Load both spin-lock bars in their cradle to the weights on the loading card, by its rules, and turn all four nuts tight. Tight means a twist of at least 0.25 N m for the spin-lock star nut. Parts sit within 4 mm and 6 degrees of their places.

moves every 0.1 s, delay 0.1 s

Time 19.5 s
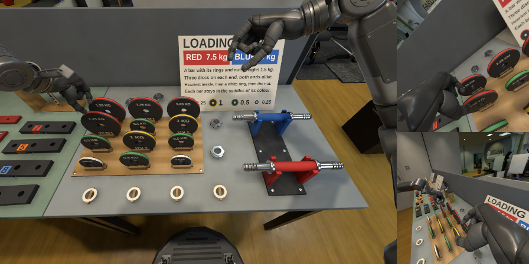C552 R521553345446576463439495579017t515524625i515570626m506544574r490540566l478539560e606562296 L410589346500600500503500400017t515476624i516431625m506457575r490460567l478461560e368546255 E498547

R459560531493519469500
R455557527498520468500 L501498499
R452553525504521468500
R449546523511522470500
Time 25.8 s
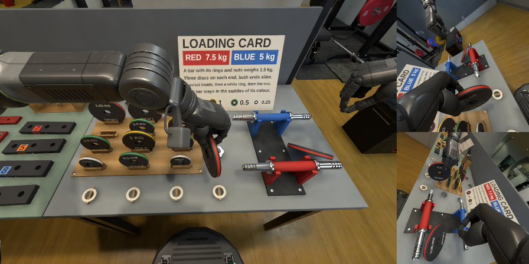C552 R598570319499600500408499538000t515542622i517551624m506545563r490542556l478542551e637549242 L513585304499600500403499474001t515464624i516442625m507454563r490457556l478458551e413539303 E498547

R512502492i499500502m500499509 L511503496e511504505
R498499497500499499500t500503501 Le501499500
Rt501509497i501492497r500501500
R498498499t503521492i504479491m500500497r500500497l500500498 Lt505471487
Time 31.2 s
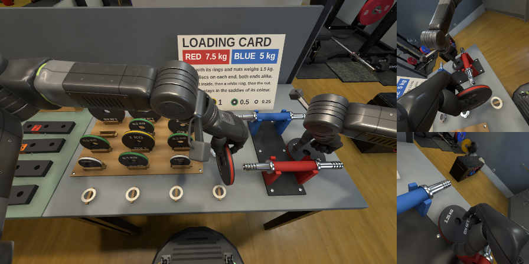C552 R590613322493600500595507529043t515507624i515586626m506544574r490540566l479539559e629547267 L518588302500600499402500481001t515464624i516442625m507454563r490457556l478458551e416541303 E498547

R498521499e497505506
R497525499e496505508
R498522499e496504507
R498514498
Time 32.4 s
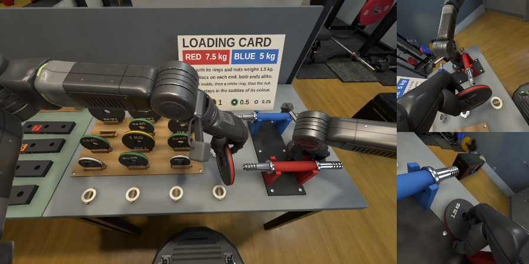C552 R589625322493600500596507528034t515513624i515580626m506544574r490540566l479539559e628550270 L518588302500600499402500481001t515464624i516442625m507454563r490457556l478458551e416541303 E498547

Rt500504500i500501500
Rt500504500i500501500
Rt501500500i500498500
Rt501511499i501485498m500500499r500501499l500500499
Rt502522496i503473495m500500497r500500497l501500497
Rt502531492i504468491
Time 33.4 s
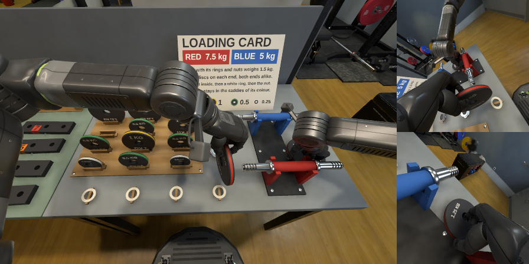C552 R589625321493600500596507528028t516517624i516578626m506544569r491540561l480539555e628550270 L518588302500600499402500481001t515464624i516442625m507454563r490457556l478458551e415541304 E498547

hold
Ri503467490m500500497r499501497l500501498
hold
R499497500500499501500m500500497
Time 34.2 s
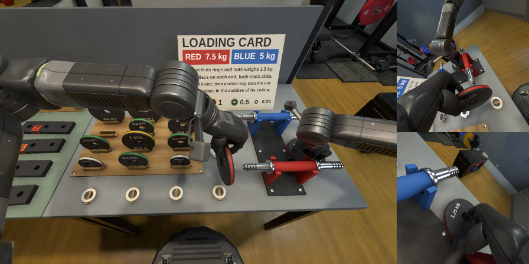C552 R590622321482598496594518528029t516517624i516577625m506545563r490541557l479541552e630549266 L518588302500600499402500481001t515464624i516442625m507454563r490457556l478458551e416541303 E498547

R507483501496500516500
R508481501496500516500
R509482501496499516500
R509484501496499515500
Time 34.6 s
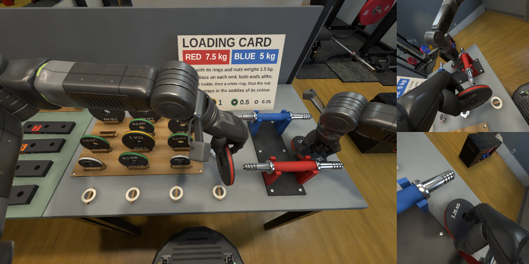C552 R592617322462592490588539527029t515517624i514577625m506545563r490542556l478542551e633548257 L518588302500600499402500481001t515464624i516442625m507454563r490457556l478458551e415541303 E498547

R509485502496500515500
R510486502496500515500
R510486502496500515500
R509488502496500513500
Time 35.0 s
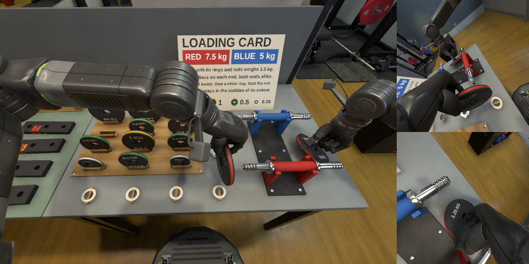C552 R595613323446583486580555525029t515517624i514577625m506545563r490542556l478542551e635549252 L518588302500600499402500481001t515464624i516442625m507454563r490457556l478458551e415541303 E498547

R507490501497500510500
R505491501498500507500
R502492499
R500487499500500502500
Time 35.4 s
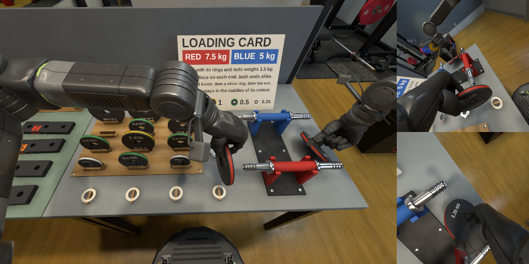C552 R596610323438576483573564523028t515518624i514579626m506545563r490542556l478542551e635549251 L518588302500600499402500481001t515464624i516442625m507454563r490457556l478458551e415541303 E498547

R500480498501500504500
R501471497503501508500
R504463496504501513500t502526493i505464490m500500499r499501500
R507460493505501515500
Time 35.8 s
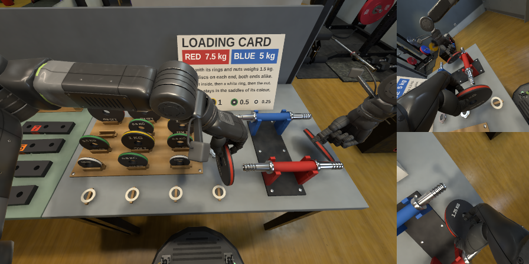C552 R597601323430570485566571524027t515521624i514581626m506545563r490542556l478542551e636548247 L518588302500600499402500481001t515464624i516442625m507454563r490457556l478458551e415540303 E498547

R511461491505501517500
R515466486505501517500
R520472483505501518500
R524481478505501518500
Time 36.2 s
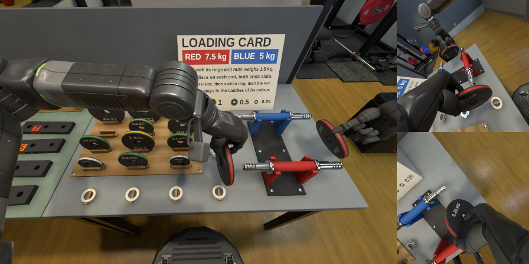C552 R602589319415551490547584528027t515521624i513582626m506545562r490543556l478542551e637550237 L518588302500600499402500481001t515464624i516442625m507454563r490457556l478458551e415541303 E498547

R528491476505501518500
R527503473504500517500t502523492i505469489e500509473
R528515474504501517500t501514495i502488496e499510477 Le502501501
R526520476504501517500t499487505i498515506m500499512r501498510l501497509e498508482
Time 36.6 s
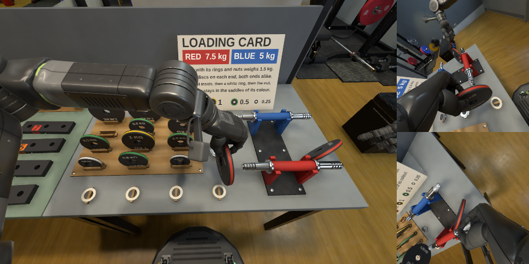C552 R615588309404526495523591533000t516541620i517551620m506544562r490543556l478542551e637553226 L518588302500600499402500481001t515464624i516442625m507454563r490457556l478458551e415541304 E498547

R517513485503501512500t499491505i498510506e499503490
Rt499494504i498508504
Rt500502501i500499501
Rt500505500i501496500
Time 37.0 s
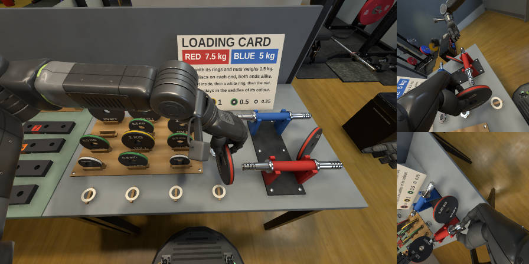C552 R617591306402519495516592535003t515534624i516561625m507544574r491541566l479539560e637554224 L518588302500600499402500481001t515464624i516442625m507454563r490457556l478458551e415541304 E498547

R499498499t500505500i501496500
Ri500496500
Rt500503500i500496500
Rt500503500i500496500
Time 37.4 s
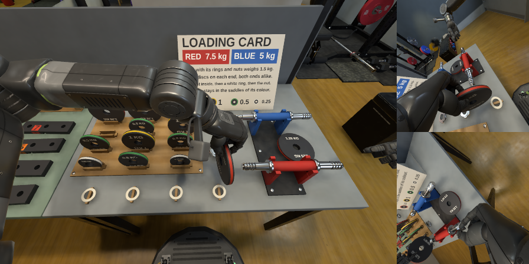C552 R618591306402519495516592535000t515539624i516555626m506544574r491541566l479539560e637554224 L518588302500600499402500481001t515464624i516442625m507454563r490457556l478458551e415541304 E498547

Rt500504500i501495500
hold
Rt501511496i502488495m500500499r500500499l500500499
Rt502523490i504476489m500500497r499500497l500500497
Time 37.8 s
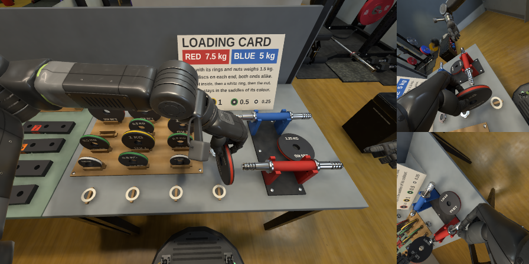C552 R618591306402519495516592535000t515541624i517552626m506544574r491541566l479539560e637554224 L518588302500600500402500481001t515464624i516442625m507454563r490457556l478458551e415541304 E498547

Rt502520492i504479491l501500497
Rt501510496i502489496m500500497r500500497l501501497
R497498500500500499500t501506498i501494498
R495498501499501496500t501492500i500508501m500499500r500500501l500500501
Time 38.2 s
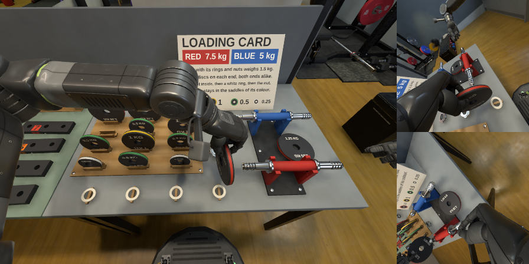C552 R617591306402519495517592535000t514542624i517552626m507544570r490541562l479540556e637554224 L518588302500600499402500481001t515464624i516442625m507454563r490457556l478458551e415541304 E498547

R490499504499502491500t500473501i498526502m500500503
R483501509498503485500t500467501i498537501m500500504r500499503l500499502
R476504513497505479500t500472500i499522500m500500502r500500502l500500502
R471507517495506473500t500486499i500513498m500500501r500500502
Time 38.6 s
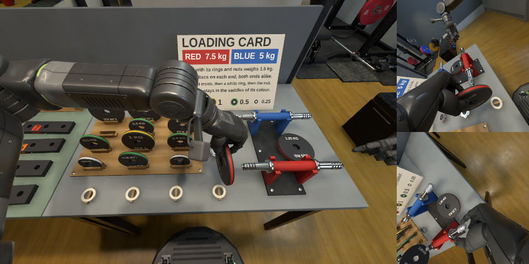C552 R611593311409541499539587530039t515509625i515583627m507543574r490540565l479539559e637553224 L518588302500600499402500481001t515464624i516442625m507454563r490457556l478458551e415541304 E498547

R469510518495507470500
R467512519495506469500l500500501 L499496499
R467513519495507470500
R467514519494507469500
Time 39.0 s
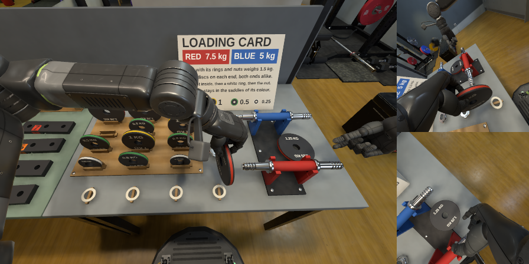C552 R599600319433575502573565519044t515506624i515588626m507543574r490540566l479539560e638550235 L518588302500600500402500481001t515464624i516442625m507454563r490457556l478458551e415541304 E498547

R467515519494507469500i500499500 L499495499
R467516519495507469500t500501500e483490573
R468516519495507470500
R471514517496506473500
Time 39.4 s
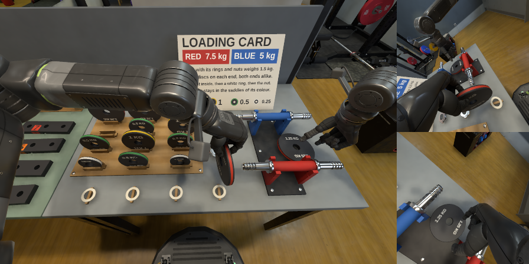C552 R589606325465594500593535509043t515507624i515587626m507543574r490540566l479539560e632547262 L518588302500600499402500481001t515464624i516442625m507454563r490457556l478458551e415541303 E498547

R475512513496505477500
R482508508498504484500
R489505504499502490500
R495501501500501496500
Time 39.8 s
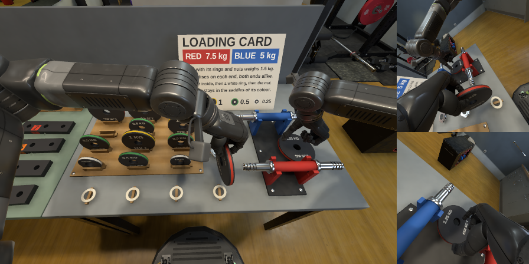C552 R583611329489599498599511503043t515507624i515587626m507543574r490540566l479539560e622546279 L518588302500600499402500481001t515464624i516442625m507454563r490457556l478458551e416541303 E498547

hold
hold
hold
R498505499
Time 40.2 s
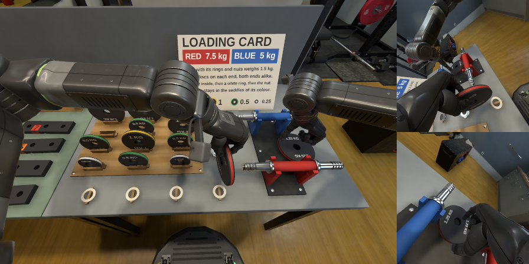C552 R583611330490599498599511503043t515507624i515587626m507543574r490540566l479539560e621546280 L518588302500600500402500481001t515464624i516442625m507454563r490457556l478458551e416541303 E498547

R498512499
R497522498499500500500
R496526498
R496523498
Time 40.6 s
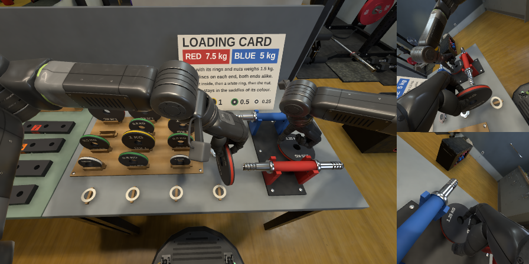C552 R582619329489599497599511503043t515507624i515587626m507543574r490540566l479539560e620550282 L518588302500600499402500481001t515464624i516442625m507454563r490457556l478458551e416541303 E498547

R498514498
R499506499
R499502498t500502500e499498501
R499500499t500504500i500497500
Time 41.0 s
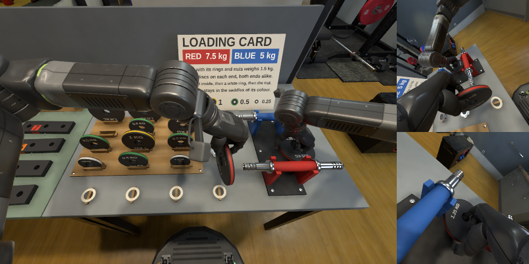C552 R582624329489599497599511503043t515507624i515587626m507543574r490540566l479539560e619551283 L518588302500600500402500481001t515464624i516442625m507454563r490457556l478458551e416541303 E498547

Rt500504500
R499500499t500504500i500497500
Rt500504500i500497500
Ri500497500
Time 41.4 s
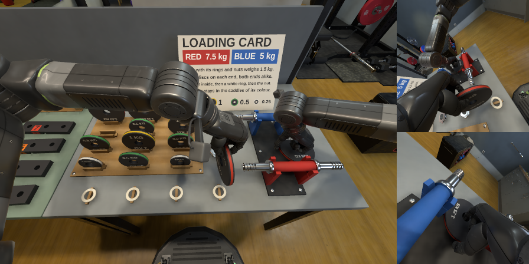C552 R582624329489599497599511503036t515512624i515583626m507543574r490540566l479539560e619551283 L518588302500600499402500481001t515464624i516442625m507454563r490457556l478458551e416541303 E498547

Rt500503500i500497500
Rt500503500i500496500
Rt500504500i500495500
Rt500499500i500495500
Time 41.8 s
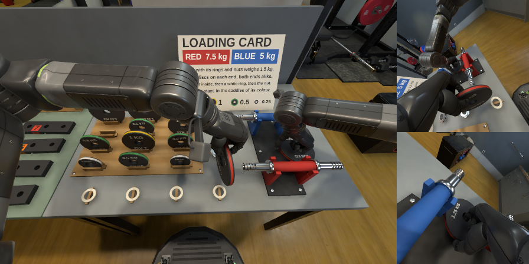C552 R582624329489599497599511503031t515514624i515578626m507543574r490540566l479539560e619551283 L518588302500600499402500481001t515464624i516442625m507454563r490457556l478458551e416541303 E498547

Rt500505499i500494499
Rt501517498i501483497m500500498r500500498l500501498
Rt502529494i503472493m500500497r500500497l501500497
Rt503532492i504470491m500500497l501500497
Rt502533491i504468491m500500497r500500497l501501497
Rm500500497r500500497l501500498
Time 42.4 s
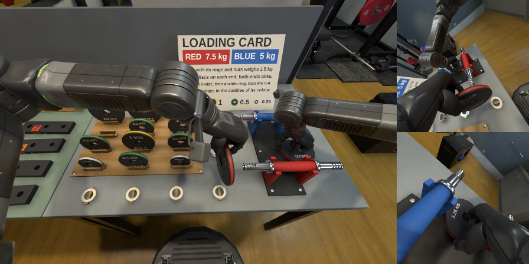C552 R582624329489599497599511503029t515516624i515577625m507543570r490540563l479540556e619551283 L518588302500600499402500481001t515464624i516442625m507454563r490457556l478458551e416541303 E498547

Rm500500497l500500498
Rm500500497r500500497l500500498
hold
Rm500500497r500501497l500501498
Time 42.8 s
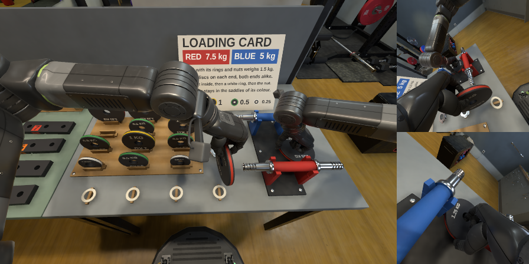C552 R581624329489599497599511503028t515517624i515577625m507544567r490540559l479540554e619551283 L518588302500600499402500481001t515464624i516442625m507454563r490457556l478458551e416541303 E498547

R500497498500500502500
R501494499500500505500
R503490499500500509500m500501498r500501498l500501499
R505485499500501513500
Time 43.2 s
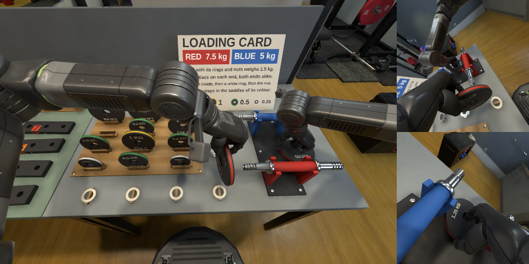C552 R582623329483599496599517503029t515516624i514577625m507544564r490541557l479541552e621551280 L518588302500600499402500481001t515464624i516442625m507454563r490457556l478458551e416541303 E498547

R507483499500500516500
R509482500500500517500m500501499r499501499l500501499
R510482500500500518500
R510483500500500518500
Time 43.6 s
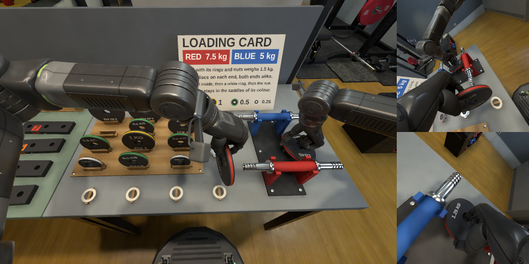C552 R584617329460591496591541502030t515516624i514577625m507545562r490542556l478542551e628550270 L518588302500600500402500481001t515464624i516442625m507454563r490457556l478458551e415541303 E498547

R510484500500500518500
R512484500500500517500
R512485499500500517500
R513486499500500517500
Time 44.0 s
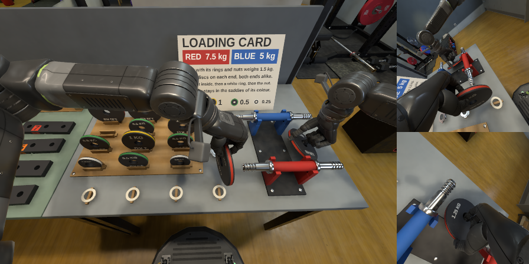C552 R588612329442581495581558502029t515517624i514577625m507545562r490542556l478542551e632550261 L518588302500600499402500481001t515464624i516442625m507454563r490457556l478458551e415541303 E498547

R513487500500501518500
R514489500499500517500
R514490500499500517500
R515491499500500517500
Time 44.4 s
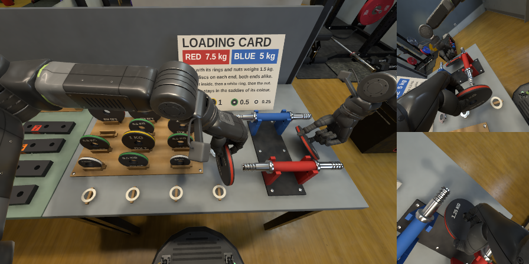C552 R592608330424565494565576501029t515517624i514577625m507545562r490542556l478542551e634550256 L518588302500600499402500481001t515464624i516442625m507454563r490457556l478458551e415541303 E498547

R515492499500500517500
R516493499500500517500
R516494499500500517500
R516495499500500517500
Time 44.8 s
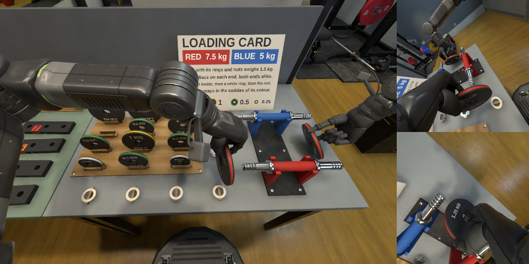C552 R598605330410543494543590501029t515517624i514577625m507545562r490542556l478542551e635551253 L518588302500600499402500481001t515464624i516442625m507454563r490457556l478458551e415541304 E498547

R516496499499500517500
R515497499500500517500
R515497499501501516500
R514497498503501515500
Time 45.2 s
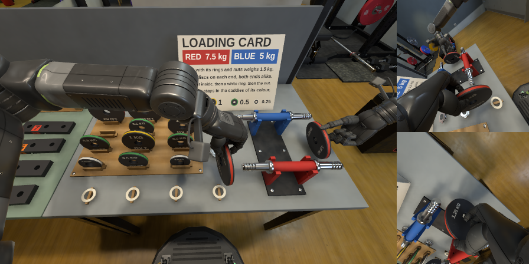C552 R604603330402522495521598501029t514517624i514577625m507545562r490542556l478542551e634553254 L518588302500600499402500481001t515464624i516442625m507454563r490457556l478458551e415541303 E498547

R513496498504501514500
R512495497505501514500
R511495497505501512500
R508495498504501510500t501529492i506465490r500501500
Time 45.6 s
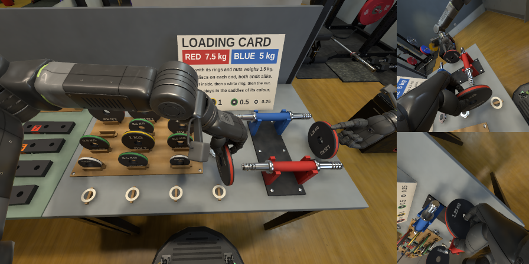C552 R609602329400504497504600506028t515520624i513581626m507545562r490543556l478542551e634555254 L518588302500600499402500481001t515464624i516442625m507454563r490457556l478458551e415541303 E498547

R504495498503500506500
R500495499502500503500t500526493i505463490
hold
hold
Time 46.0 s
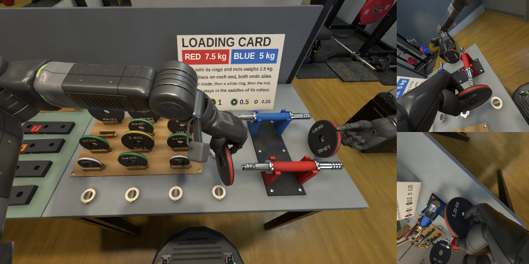C552 R610602329400500497499600508027t512522623i515582626m507545562r490543556l478542551e633556255 L517588302500600499402500481001t515464624i516442625m507454563r490457556l478458551e414541303 E498547

hold
Rt504524494
hold
hold
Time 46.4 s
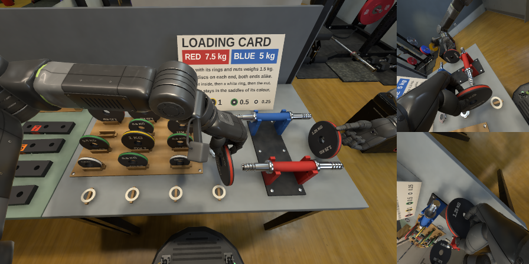C552 R610602329400500497500600508027t513522624i514582626m507545562r490543556l478542551e633556255 L517588302500600499402500481001t515464624i516442625m507454563r490457556l478458551e414541303 E498547

hold
R498497498500500499500
R498499498500501498500
R498500498
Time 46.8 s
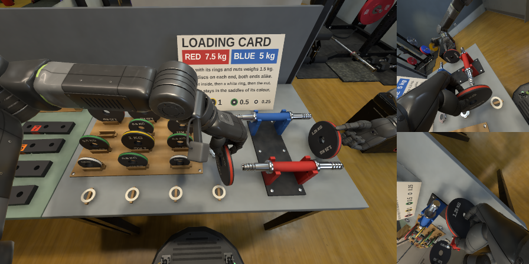C552 R610602329400501498501600508027t513522624i514582626m507545562r490543556l478542551e634556254 L517588302500600499402500481001t515464624i516442625m507454563r490457556l478458551e414541303 E498547

R498500499500501498500
R499501499
hold
Rt502521495i504472494
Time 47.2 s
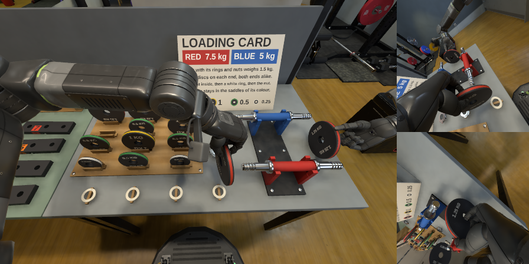C552 R610603329400502499502600508028t513519624i514579626m507545562r490543556l478542551e634556254 L518588302500600499402500481001t515464624i516442625m507454563r490457556l478458551e415541304 E498547

Rt501508499i501491499
Rt500501500i500502500
Rt500501500i499503500
Rt501500500i500503500
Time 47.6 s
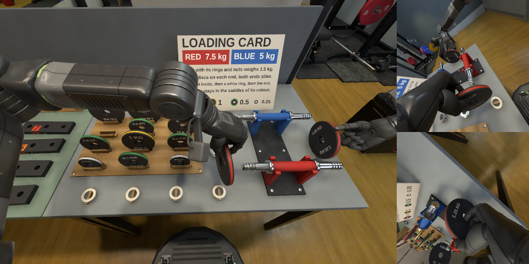C552 R610603329400502499502600508031t513517625i514582626m507545562r490543556l478542551e634556255 L518588302500600499402500481001t515464624i516442625m507454563r490457556l478458551e415541304 E498547

Rt501499500i500503500
Rt501494500i501505500m500499502r500499501l500499501
Rt501487500i501507500m500499505r500499502l501498505
R499499498t501490500i501503500m500499506r500498506l500499503
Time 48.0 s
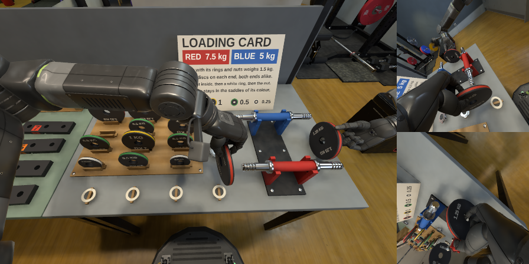C552 R610603329400502499502600508039t514512625i515588626m507544565r490542557l478541552e634556255 L518588302500600499402500481001t515464624i516442625m507454563r490457556l478458551e415541303 E498547

Rt501495500i500499500m500500506r500499504l501498505
Rm500500506r500497504l500500503
R499498499i500498500m500499505r500498504
Rl500500502
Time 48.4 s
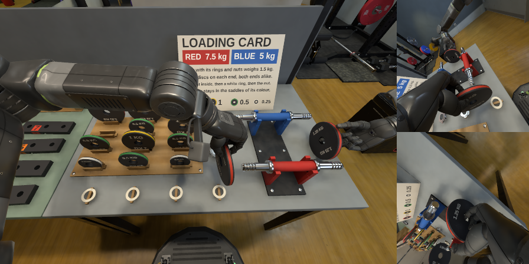C552 R610603329400502499502600508043t515507625i515587626m507543573r490539563l478540557e634556254 L518588302500600499402500481001t515464624i516442625m507454563r490457556l478458551e415541304 E498547

Rm500500502
Rr500501501
Rr500501501l501500501
R500498499r500501501
R502498499l501499501
R506498499e499498505
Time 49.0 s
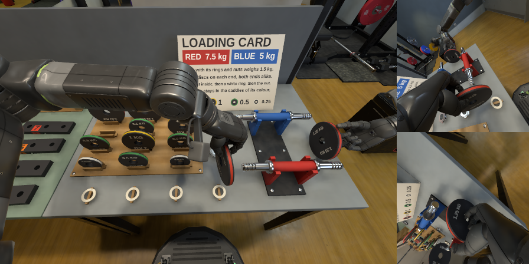C552 R610603329400502499502600508043t515507625i515587626m507544574r490540566l479540559e634556255 L518588302500600499402500481001t515464624i516442625m507454563r490457556l478458551e415541304 E498547

R511498499501500499500e498497505
R513497500505498498500t500504500i500496500
R511496499510496496500t500510500i500490500
R507495499516493493500t500510500i500489500
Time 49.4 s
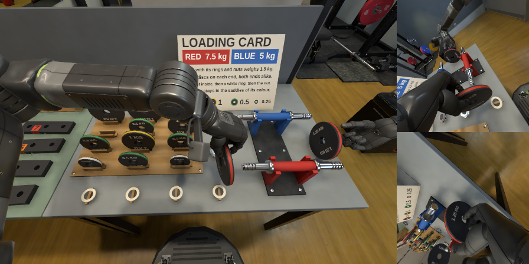C552 R615603330400504497504599512040t515509625i515584626m507544574r490540566l479539559e633555256 L518588302500600500402500481001t515464624i516442625m507454563r490457556l478458551e415541304 E498547

R503492500523490491500t500510500i500489500
R499491500527488489500t500509500i500494500
R497491500528488488500t500504500
R496490499529488488500t501506499i501490498m500500499l500500499
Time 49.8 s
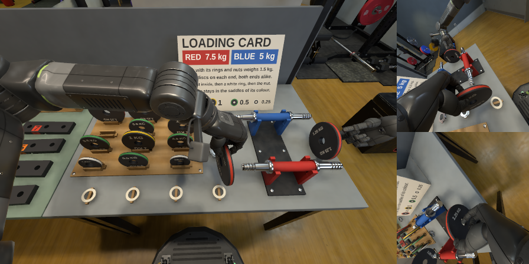C552 R616602330403519487512590543022t515521625i515572626m507544574r490540566l479539559e635554250 L518588302500600499402500481001t515464624i516442625m507454563r490457556l478458551e415541303 E498547

R496490499529487488500t500501500i500497500m499500500l500500501
R496491499528487488500t500505499i500495499l500501500
R496491499528488489500t501512498i501490498m500500498r500501498l500500498
R496491498529488489500t500501500i500502500m500500501r500500501l501500500
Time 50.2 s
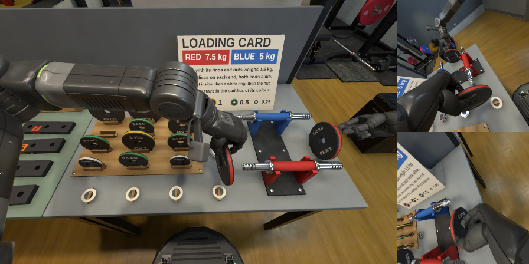C552 R615599330412543482513560579011t515528624i516564624m506544573r490540565l479540559e637552243 L518588302500600499402500481001t515464624i516442625m507454563r490457556l478458551e415541304 E498547

R495491497529488488500m500500501r500500501l500500501
R495491498529488488500t499494501l500500501
R495491498529487489500
R496492498528486489500
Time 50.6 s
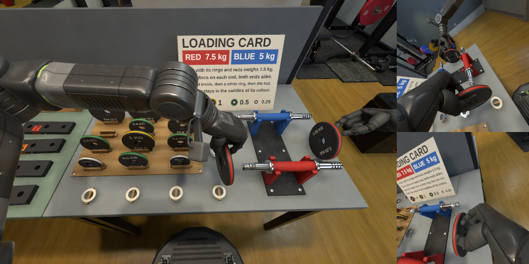C552 R614597330421560488506528596016t515525624i516569625m506544574r490540566l479539560e637550235 L518588302500600499402500481001t515464624i516442625m507454563r490457556l478458551e415541304 E498547

R495492498525484489500
R495492498522481489500
R494492499518476489500i499500500
R494492500515473489500
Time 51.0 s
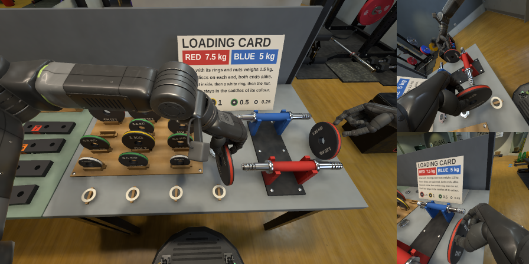C552 R613595330433574493485495599017t515525624i515569625m506544574r490540566l479539560e637550235 L518588302500600499402500481001t515464624i516442625m507454563r490457556l478458551e415541304 E498547

R494492500513472488500
R494492500513471488500
R494492499512471488500
R494492499512471488500
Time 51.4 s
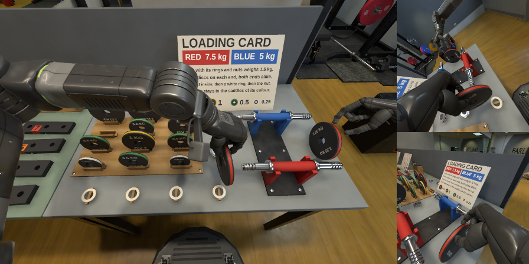C552 R612593330450586485447484583017t515525624i515569625m506544574r490540566l479539560e637551244 L518588302500600499402500481001t515464624i516442625m507454563r490457556l478458551e415541304 E498547

R494493499512471488500
R494493499512471488500e496496522
R494493498512472488500
R494492498512472487500
